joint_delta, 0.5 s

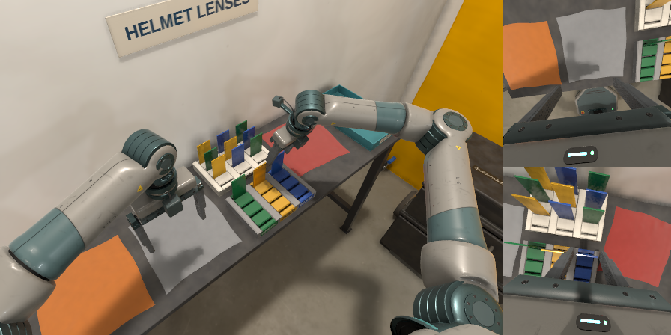R joints 104 59 -92 107 -96 84 -132, 650 -362 114, 34 0 -94, 0 -100 1, 64. L joints 109 20 -87 94 -72 98 -104, 577 41 188, 0 0 -100, 0 -100 0, 128. Torso joints 563. Base. Camera 195 137 829, 50 -42 -76, -64 -77 1

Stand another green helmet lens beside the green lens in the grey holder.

R519442522379529529439500 L500500500499500500499500 B500500500
